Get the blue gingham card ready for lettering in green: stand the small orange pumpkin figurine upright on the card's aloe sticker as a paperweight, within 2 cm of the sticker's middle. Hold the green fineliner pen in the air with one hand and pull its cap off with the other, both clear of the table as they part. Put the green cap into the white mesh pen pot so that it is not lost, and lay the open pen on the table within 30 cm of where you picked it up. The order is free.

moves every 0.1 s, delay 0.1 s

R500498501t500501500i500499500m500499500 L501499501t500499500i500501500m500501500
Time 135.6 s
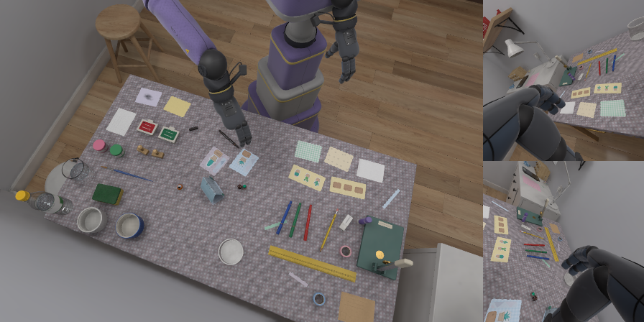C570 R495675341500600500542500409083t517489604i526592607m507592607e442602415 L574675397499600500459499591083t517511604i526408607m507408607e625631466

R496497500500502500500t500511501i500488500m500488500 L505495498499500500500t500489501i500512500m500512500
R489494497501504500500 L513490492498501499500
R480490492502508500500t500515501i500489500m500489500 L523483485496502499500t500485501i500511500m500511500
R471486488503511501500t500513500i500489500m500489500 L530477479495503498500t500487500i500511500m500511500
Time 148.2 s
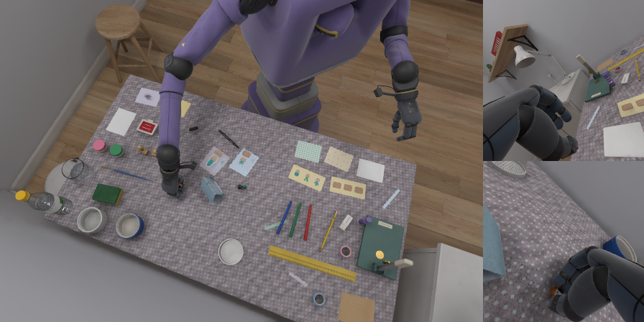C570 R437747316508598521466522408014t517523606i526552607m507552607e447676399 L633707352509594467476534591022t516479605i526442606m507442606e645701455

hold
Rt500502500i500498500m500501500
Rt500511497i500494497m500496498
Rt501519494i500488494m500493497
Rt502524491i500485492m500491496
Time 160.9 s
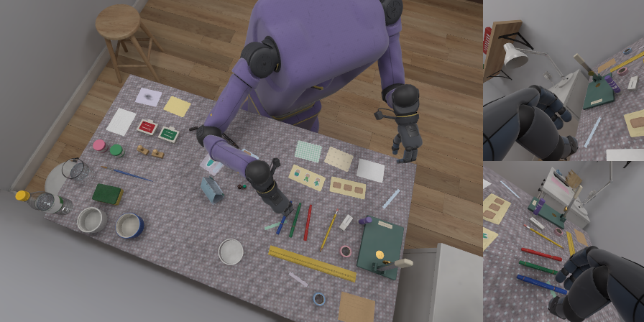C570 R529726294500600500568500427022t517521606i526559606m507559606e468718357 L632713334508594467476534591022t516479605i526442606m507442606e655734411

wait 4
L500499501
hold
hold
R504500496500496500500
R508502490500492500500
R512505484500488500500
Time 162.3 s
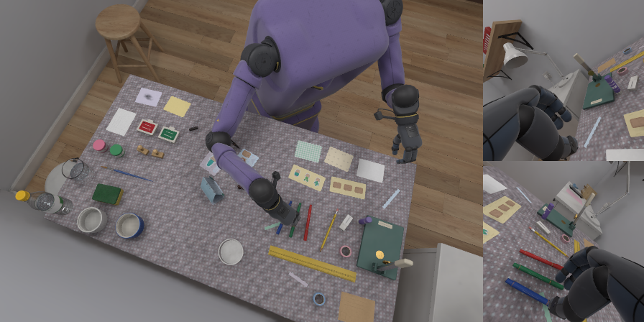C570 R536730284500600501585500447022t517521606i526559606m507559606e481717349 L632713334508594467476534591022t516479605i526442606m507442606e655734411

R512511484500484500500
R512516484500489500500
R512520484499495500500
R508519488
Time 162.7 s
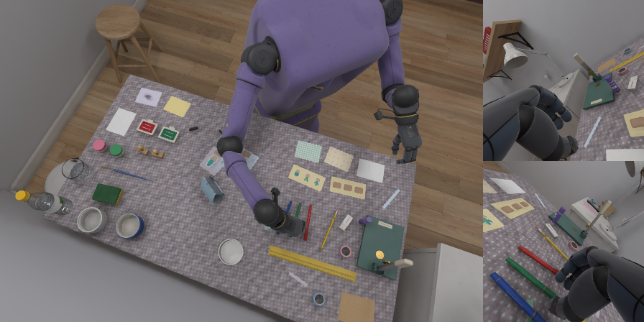C570 R541737276500600501594500465022t517521606i526559606m507559606e491716344 L632713334508594467476534591022t516479605i526442606m507442606e655734411

R505515494
R502507499
hold
R500498501
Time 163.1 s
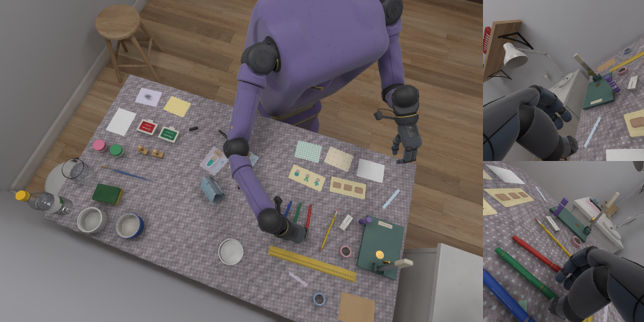C570 R543742273500600500594500465022t517521606i526559606m507559606e493717344 L632713334508594467476534591022t516479605i526442606m507442606e655734411

hold
hold
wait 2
R500500502
R500502502
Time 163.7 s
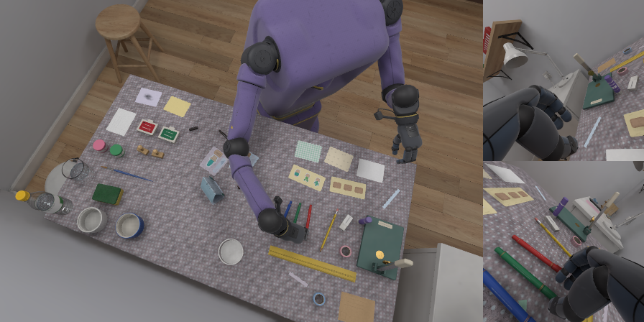C570 R543743273500600500594500465022t517521606i526559606m507559606e493717344 L632713334508594467476534591022t516479605i526442606m507442606e655734411

R499503501
R499503501
R500504501500501500500
R500504501
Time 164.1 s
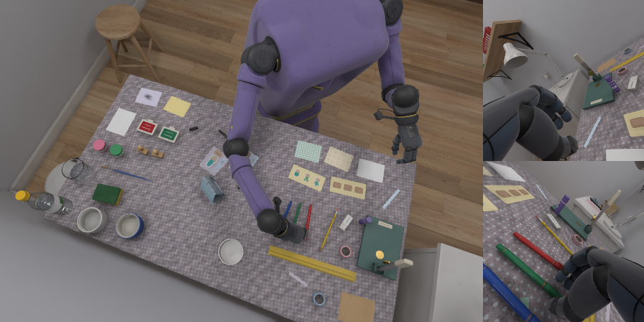C570 R543745273500600500594500465022t517521606i526559606m507559606e493718344 L632713334508594467476534591022t516479605i526442606m507442606e655734411

R500503502
R500502502
R500501501
R500501501
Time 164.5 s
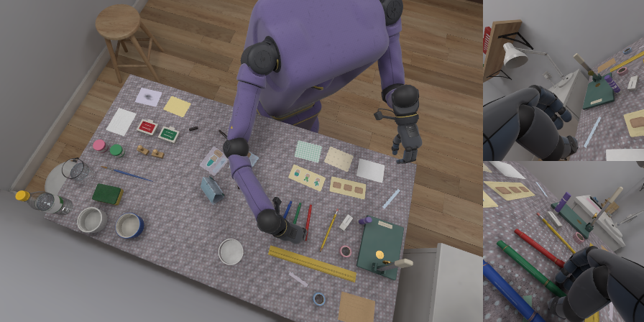C570 R543747273500600500593500464022t517521606i526559606m507559606e493718344 L632713334508594467476534591022t516479605i526442606m507442606e655734411

R501501502
R501501502
R500501501
R500501501
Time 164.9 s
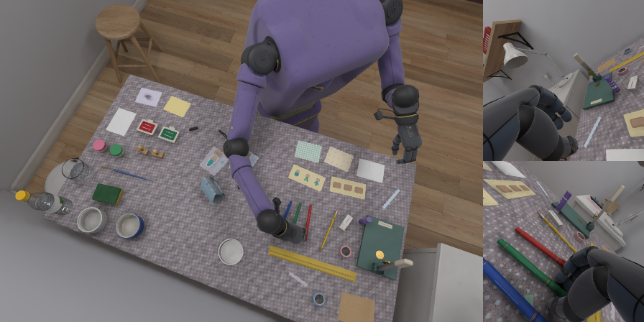C570 R543748273500600500593500464022t517521606i526559606m507559606e493719345 L632713334508594467476534591022t516479605i526442606m507442606e655734411

R500501502
R500498502
hold
Rt500500499
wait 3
R501498501
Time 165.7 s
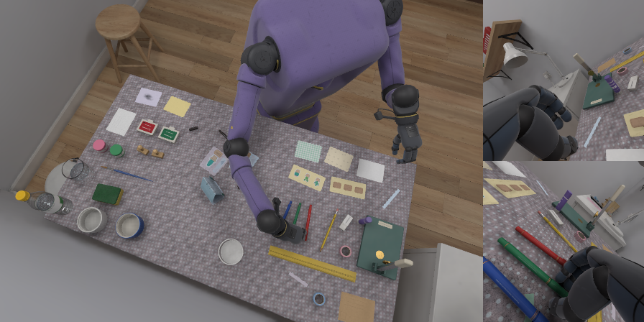C570 R543748273500600500593500464022t517521605i526559606m507559606e493719345 L632713334508594467476534591022t516479605i526442606m507442606e655734411

Rt500504500i500495500m500495500
hold
R501499502i500495500m500495500
Rt500503500i500495500m500495500
Ri500495500m500495500
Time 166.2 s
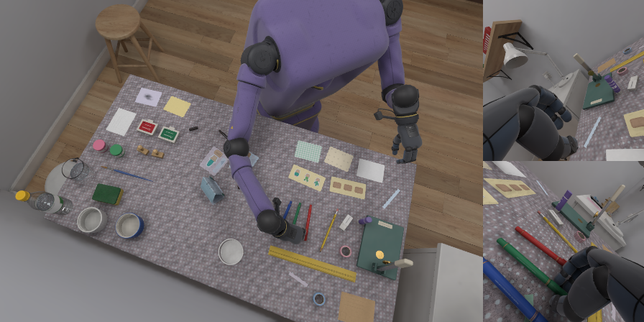C570 R543748273500600500593500464012t517525605i526553606m507553606e493719345 L632713334508594467476534591022t516479605i526442606m507442606e655734411

Rt500503500i500495500m500495500
Rt500499500i500499500m500495500
Ri500499500m500499500
Rt500504499i500498498m500499499
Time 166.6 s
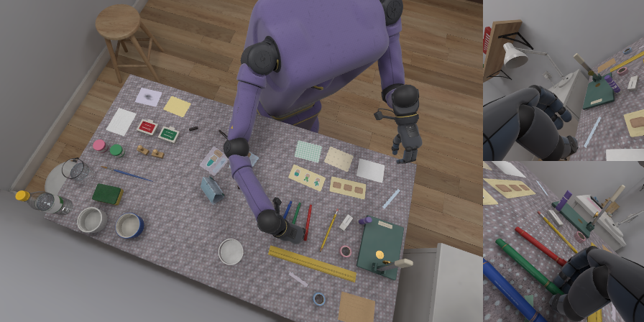C570 R543748273500600500593500464010t517525605i526550607m507550607e493719345 L632713334508594467476534591022t516479605i526442606m507442606e655734411

Rt501509498i500495498m500498499
Rt501509498i500495498
R500498501m500497499
Ri500494498
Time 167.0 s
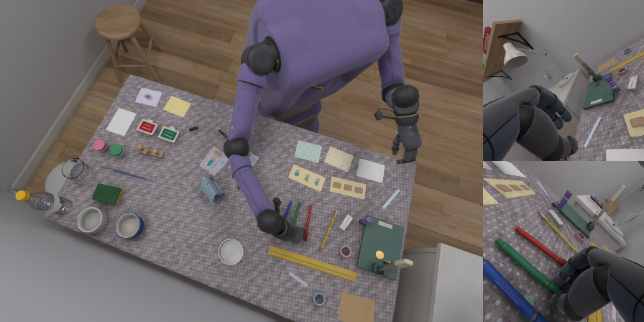C570 R543748273500600500593500464007t517527605i526549606m507549606e493719345 L632713334508594467476534591022t516479605i526442606m507442606e655734411

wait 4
R501499502
hold
hold
R501487502 L495499498498499499500
R503474503 L489499494497498499500e500496496
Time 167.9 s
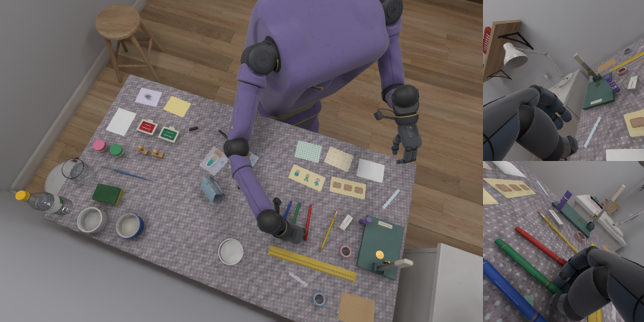C570 R543747273500600500593500465007t517527605i526549606m507549606e493719344 L631713333509594466476535590022t516479605i526442606m507442606e654734411

R508464506500503499500 L482499490495497498500e504490493
R513463510500507500500 L478499487493496498500e503486490
R518469513500512500500 L474499484492495497500e492490488
R521478515500516500500 L472499482492494497500e481494488
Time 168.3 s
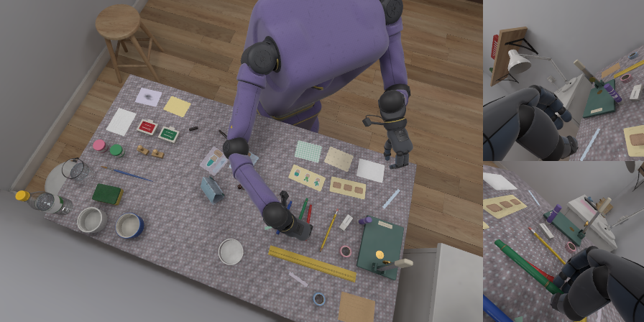C570 R548733276500600500589500455007t517527605i526549606m507549606e493716343 L622713327514590458472544585022t516479605i526442606m507442606e654729406

R524486517500518500500 L470500482492495497500e478494487
R526487518500519500500 L470500482491495497500e484487486
R528489519500519500500 L471501482491495497500e488481484
R529488519500519500500 L471500483492495497500e488477483
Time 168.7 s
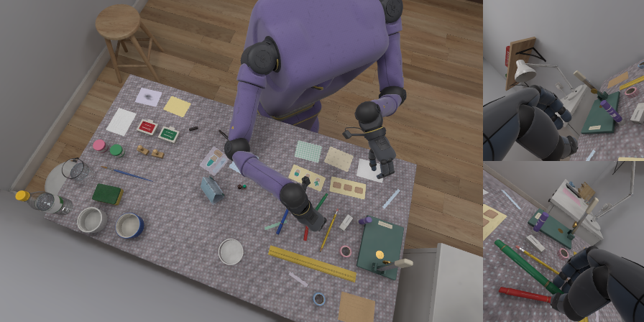C570 R559727283500600500574500433007t517527605i526549606m507549606e495718344 L610714318522583449467555577022t516479605i526442606m507442606e646724400

R528489519500519500500 L473502484e487476483
R528489519500518499500 L476502485498499500500e488476485
R526490518500517500500 L479502488e489479488
R523490516500515500500 L483501491e490482491
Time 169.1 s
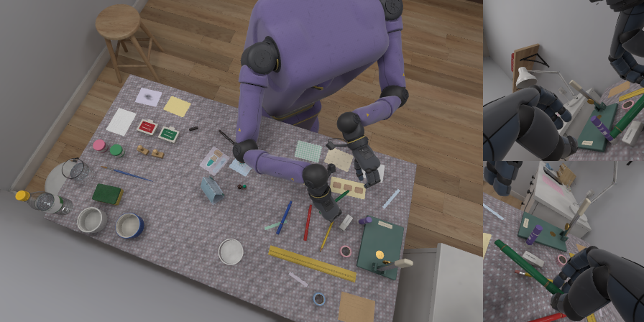C570 R571724291500600500553500415007t517527605i526549606m507549606e504720343 L599716311525581447466559573022t516479605i526442606m507442606e640714394

R517492512500511500500 L488501494e492487493
R511494508500508500500 L491500496e494491496
R506496505
L499498500
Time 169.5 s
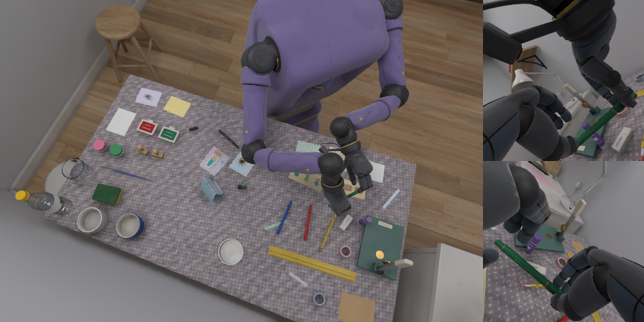C570 R576721294501600500542500409007t517527605i526549606m507549606e509719342 L595716308525581447466559573022t516479605i526442606m507442606e638710392

hold
hold
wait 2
L501504501e502500500
L501510500e503500500
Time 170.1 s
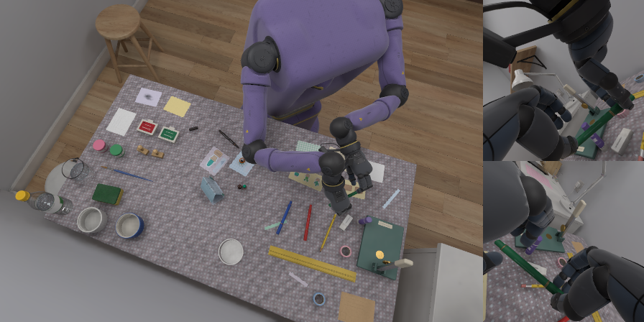C570 R576722294501600500542500409007t517527605i526549606m507549606e509719342 L595716308524581447466559573022t516479605i526442606m507442606e638710392

L502512499e502500500
L502510498499500501500e502498500
L502508497e501497499
L503506497e501497499
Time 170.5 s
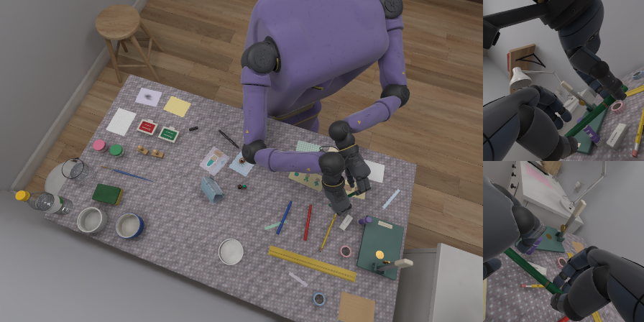C570 R576721294501600500542500409007t517527605i526549606m507549606e509719342 L595722307524581446465559573022t516479605i526442606m507442606e639709392

L502503498
hold
hold
Lt500495500i500504500m500504500
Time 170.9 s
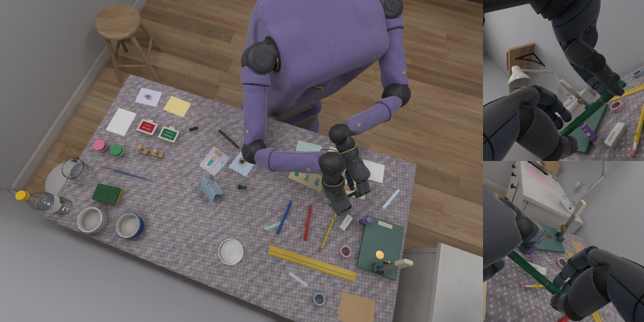C570 R576722294501600500542500409007t517527605i526549606m507549606e509719342 L596723306524581446465559573022t516479605i526442606m507442606e639708392

hold
Lt500495500i500504500m500504500
Lt500496500i500504500m500504500
Lt500496500i500504500m500504500
Lt500496500i500504500m500504500
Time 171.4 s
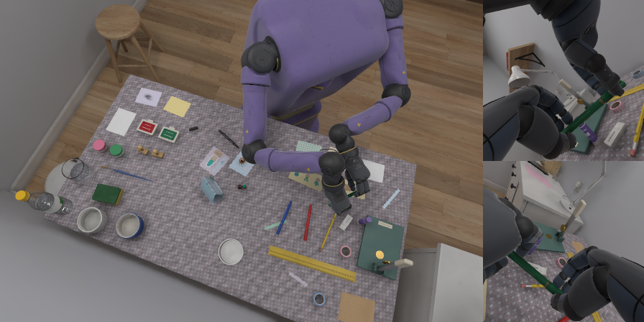C570 R576722294501600500542500409007t517527605i526549606m507549606e509719342 L596723306524581446465559573009t517472605i526448606m507448606e639708392

Lt500496500i500504500m500504500
Lt500496500i500504500m500504500
Lt500496500i500499500m500504500
Lt500501500m500505500
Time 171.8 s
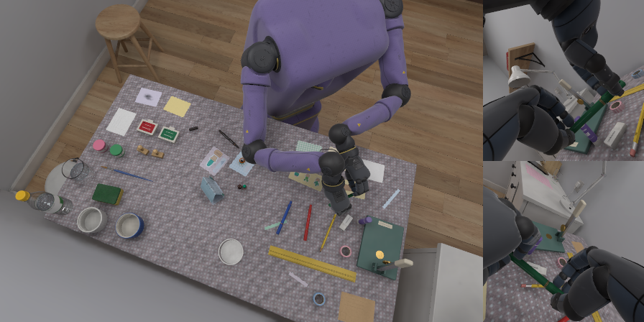C570 R576722294501600500542500409007t517527605i526549606m507549606e509719342 L596723306524581446465559573001t517468606i526452606m507452606e639708392

Lt500498499i500501500m500501500
Lt501494498i500504498m500502499
hold
hold
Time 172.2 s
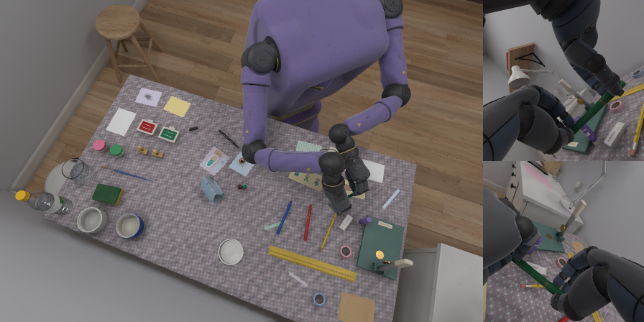C570 R576722294501600500542500409007t517527605i526549606m507549606e509719342 L596723306524581446465559573000t517464604i526454605m507454605e639708392

Lt500499500i500501500m500499501
Lt500505501i500496501m500495501
Lt499511501i500490501m500490501
Lt499513501i500489501m500489501
Rt500508498
